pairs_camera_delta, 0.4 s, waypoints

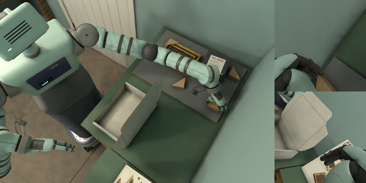R -286 214 746, 39 43 82, 92 -9 -39, 81, tips 13 -10 103, 18 89 104, 3 90 105. L 364 72 934, 6 43 90, -72 -61 33, 53, tips 12 -5 105, 18 -71 106, 3 -71 106. Base. Camera 925, -5 -43 -90

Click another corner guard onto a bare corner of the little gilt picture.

R: position x=+0 y=+0 z=+0 thumb thumb_x=+0 thumb_y=+0 thumb_z=+0 index index_x=+0 index_y=+0 index_z=+0 middle middle_x=+0 middle_y=+0 middle_z=+0 | L: position x=-30 y=-50 z=-31 rotation rx=-0.2 ry=-0.1 rz=+0.7 grip=-1 thumb thumb_x=+0 thumb_y=-1 thumb_z=+0 index index_x=+0 index_y=+0 index_z=+0 middle middle_x=+0 middle_y=+0 middle_z=+0 | base forward=+0 left=+0 turn_left=+0.0
